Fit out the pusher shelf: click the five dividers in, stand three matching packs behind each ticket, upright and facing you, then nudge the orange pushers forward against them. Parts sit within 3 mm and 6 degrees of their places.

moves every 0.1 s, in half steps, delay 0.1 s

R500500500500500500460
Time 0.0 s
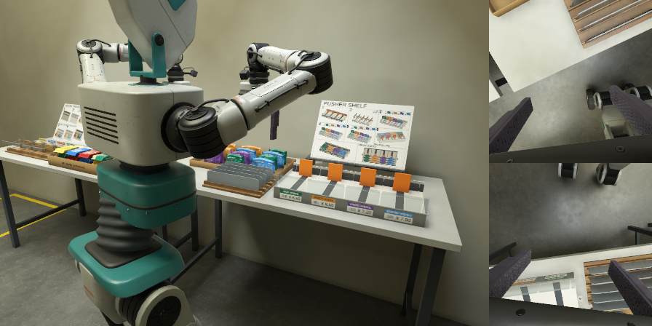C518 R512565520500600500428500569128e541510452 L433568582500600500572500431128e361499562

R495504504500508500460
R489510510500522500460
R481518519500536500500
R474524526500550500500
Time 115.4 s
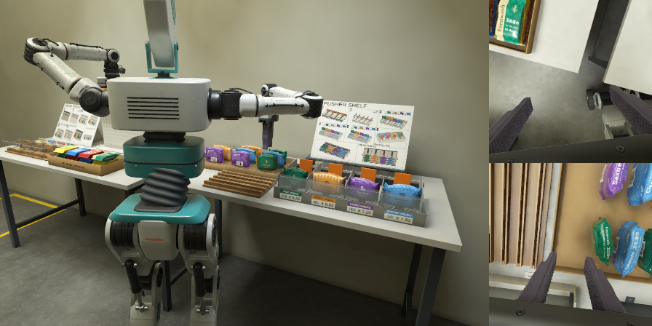C518 R531602622500600499545501589046e564543555 L352567631500600500600500494128e309499569

R417500592
R417502592
R419504588
R425508583
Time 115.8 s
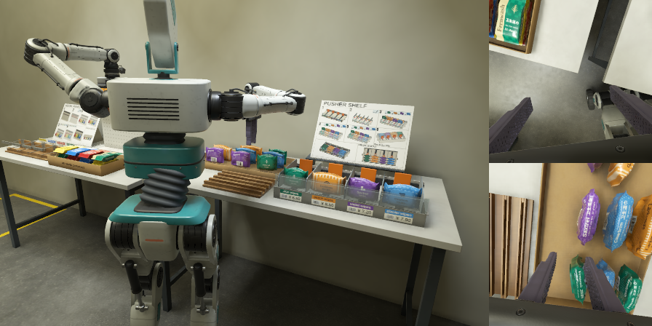C518 R510603644500600499545501589046e553544580 L352568631500600500600500494128e309499569

R446518560
R469528535
R489522514
hold
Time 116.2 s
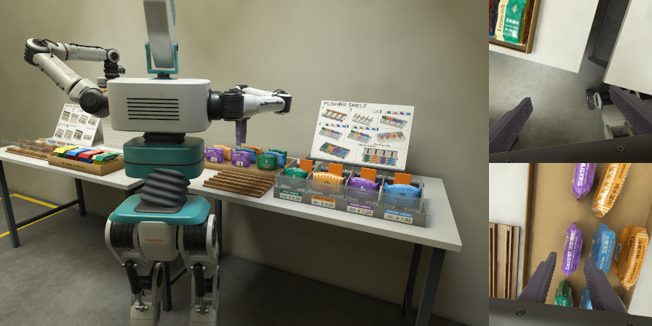C518 R499607656500600499545501589046e541545593 L352568631500600500600500494128e309499569

hold
hold
R502522501500502500500
R503546499
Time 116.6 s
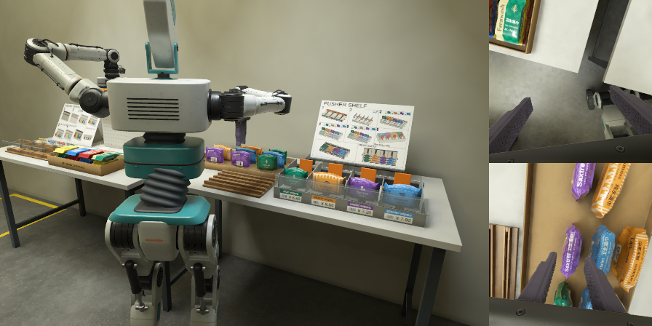C518 R499607656500600500546500589046e541546593 L352568631500600500600500494128e309499569

R501558498
R500558500
R500554500
R500544500
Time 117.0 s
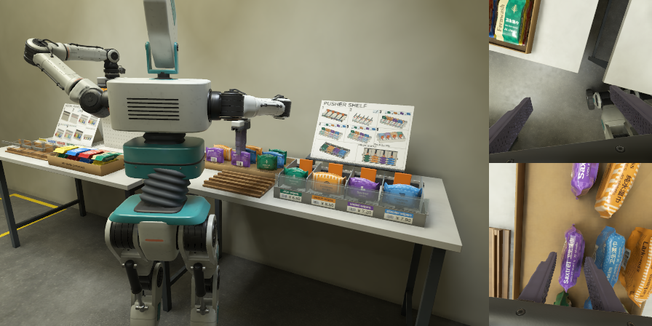C518 R500620656500600500546500589046e541550593 L352568631500600500600500494128e309499569

R500524500
hold
hold
R500500500500500500492
hold
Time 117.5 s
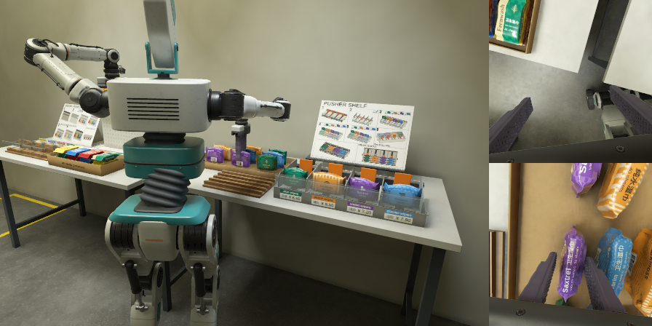C518 R500624656500600500546500589046e540553593 L352568631500600500600500494128e309499569

hold
hold
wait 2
R500472500
R500442500
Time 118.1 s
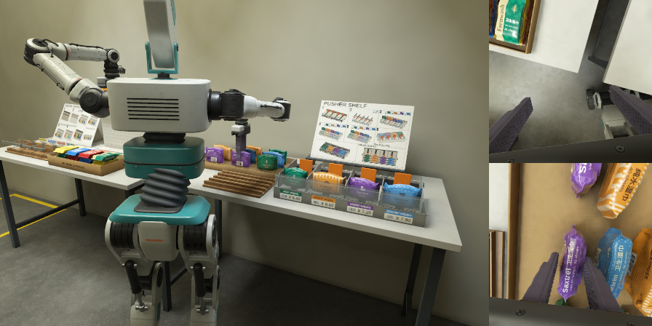C518 R500624656500600500546500589040e540553593 L352568631500600500600500494128e309499569

R499412502
R501392498500502500500
R510384492500508500500
R522394480500516500500
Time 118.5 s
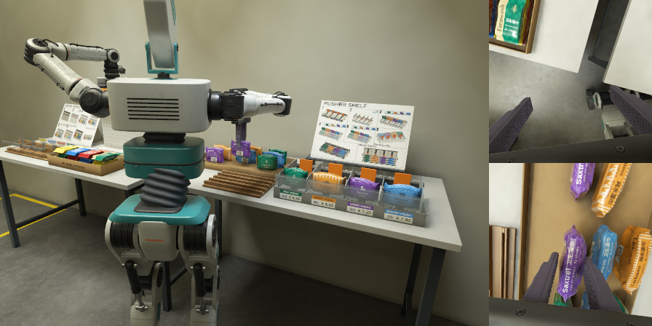C518 R500607656500600500547500588040e541546593 L352568631500600500600500494128e309499569

R546430456500534500500
R569468435500550500500
R581492423497558501500
R580498420497560501500
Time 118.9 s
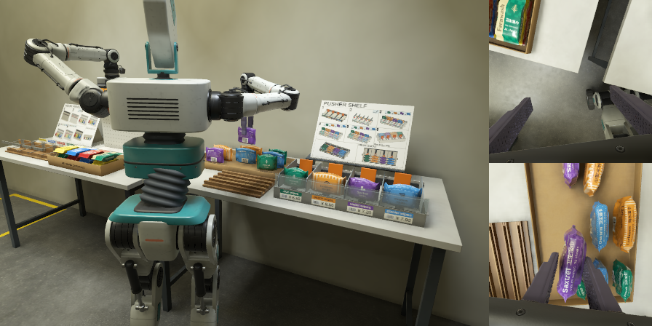C518 R509591647500600501567499575040e549540585 L352568631500600500600500494128e309499569

R579498422500560500500
R578498424500560500500
R579500422497560501500
R581498423497560501500
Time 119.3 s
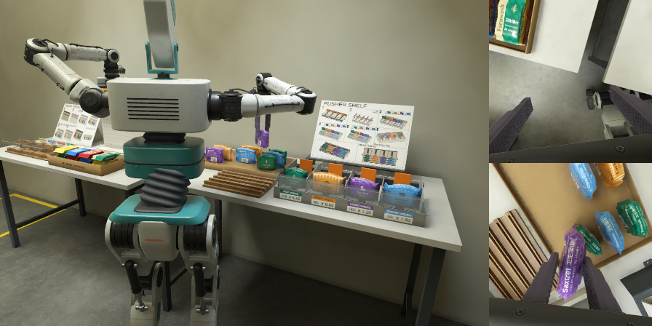C518 R527591630500600501593500537040e561541564 L352568631500600500600500494128e309499569

R580498425498560499500
R578498424498560499500
R579498422498560499500
R581498423500558500500
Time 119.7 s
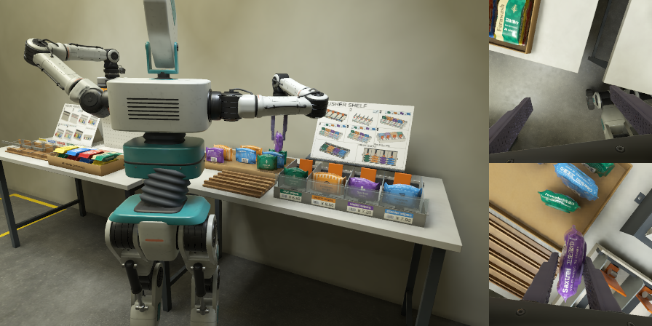C518 R545590613500600500600500492040e567541543 L352568631500600500600500494128e309499569

R581498423500558500500
R579498422498560499500
R578498424497560501500e489500427
R580498425498560499500e486504432
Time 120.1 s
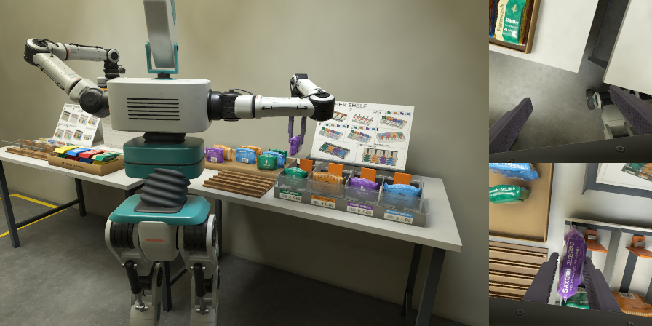C518 R563590596500600501586500448040e566539522 L352568631500600500600500494128e309499569

R581498423498560499500e483504437
R581498423500558500500e481500443
R578498424500558500500
R578498424498560499500e482486458
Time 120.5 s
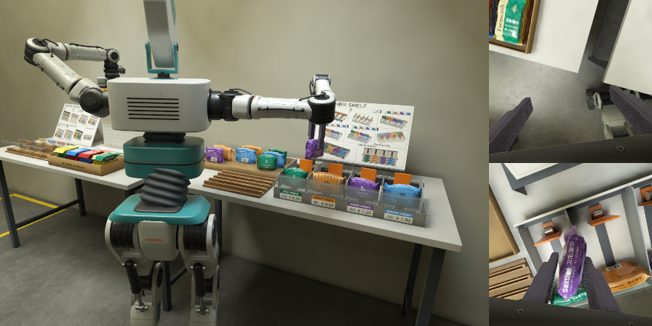C518 R581590579499600500554501416040e562540508 L352568631500600500600500494128e309499569

R581498423498560499500e483480466
R581498423498560499500e486490473
R580496425498560499500
R580498425499558497500
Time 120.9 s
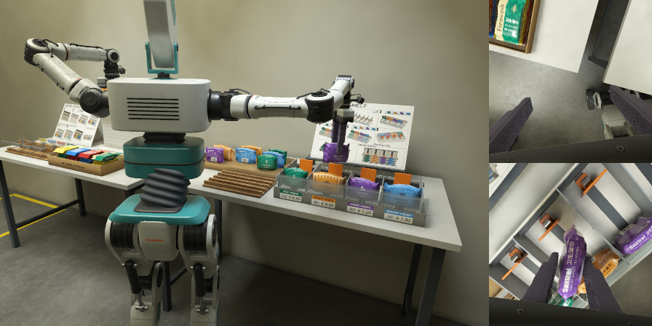C518 R598590562499600500510500401040e559538500 L352568631500600500600500494128e309499569

R577498426499556497500
R572498430498554499500
R557498446498542499500
R538498465499528497500
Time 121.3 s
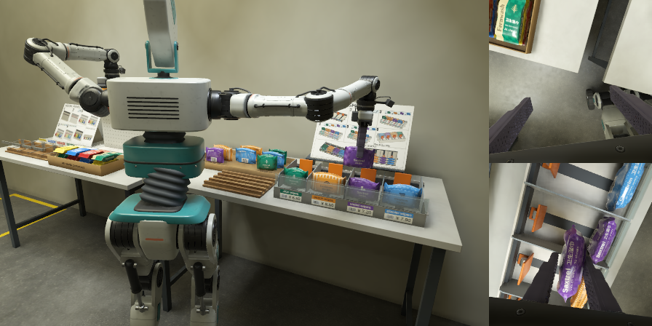C518 R615589546499600500467500406040e558536500 L352568630500600500600500494128e309499569

R518498486499514497500
R505498496
hold
hold
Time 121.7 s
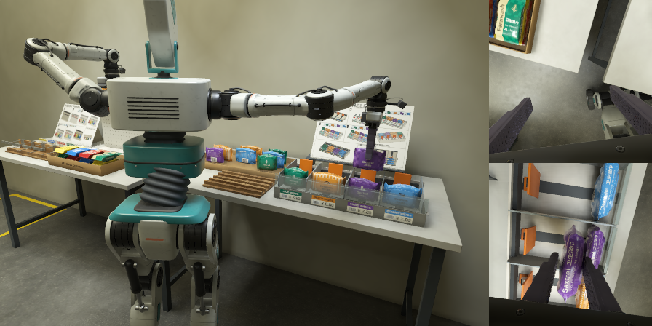C518 R621589541500600500454500411040e559535501 L352568631500600500600500494128e309499569

R502526501e502510501
R502552501e501516498
R499568502e500516496
R499572502e496516491
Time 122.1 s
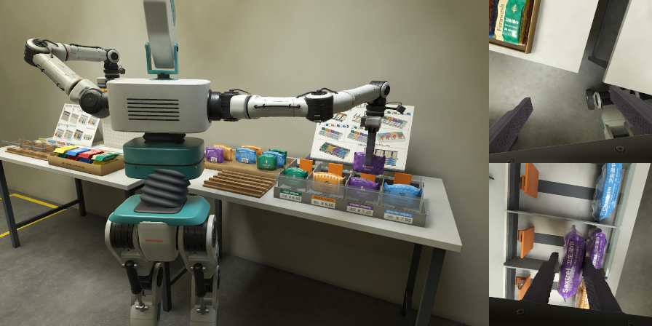C518 R621595541500600500455500411040e559537500 L352568631500600500600500494128e309500569

R500568500
R500560500
R500550500
R500538500
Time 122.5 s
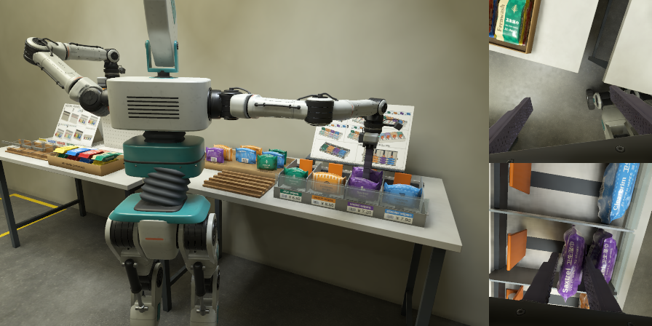C518 R621610541500600500455500411040e558540499 L352568631500600500600500494128e309498569

R500520500
R500506500
hold
hold
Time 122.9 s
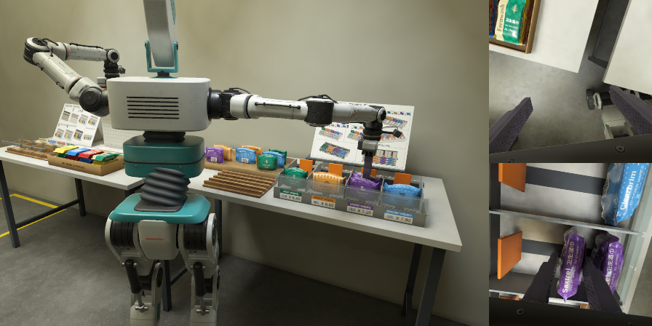C518 R621616541500600500455500411040e559541500 L352568631500600500600500494128e309499569

R500502500500500500506
hold
hold
hold
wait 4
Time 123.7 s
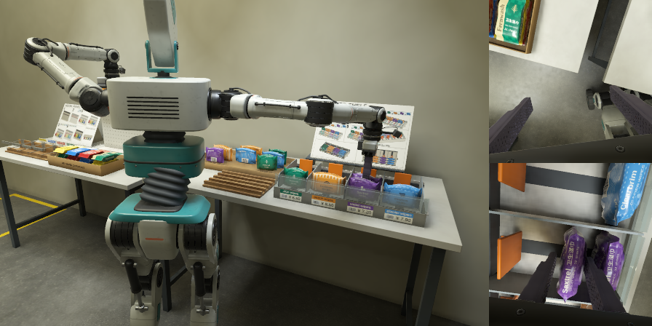C518 R621616541500600500455500411046e559541500 L352568631500600500600500494128e309499569

R500472500
R497444505e500496500
R482430524
R467430550
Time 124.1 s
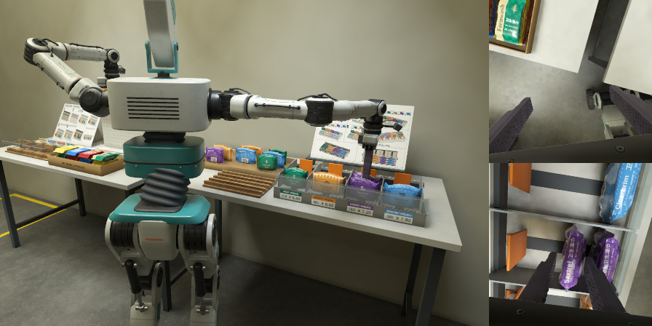C518 R620608542500600500455500411046e558540499 L352568630500600500600500494128e309499569

R451456575499502502500
R439486594499504502500
R435500604e514506530
R434500602502502501500
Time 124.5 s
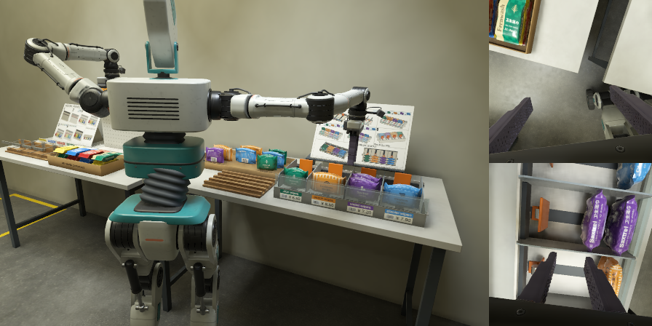C518 R609600560500600499453500412046e560538502 L352568631500600500600500494128e309499569

R435500601502504501500
R435500601
R434502602500502500500
R432500601500502500500
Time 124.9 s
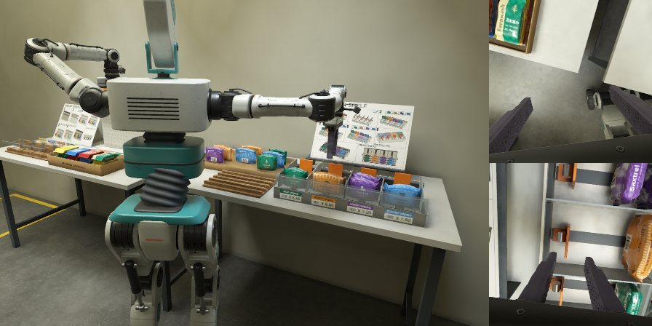C518 R594600582500600500452500413046e563539512 L352568631500600500600500494128e309499569

R433500600502504501500
R435500601
R435500601501502503500
R435500601499502502500
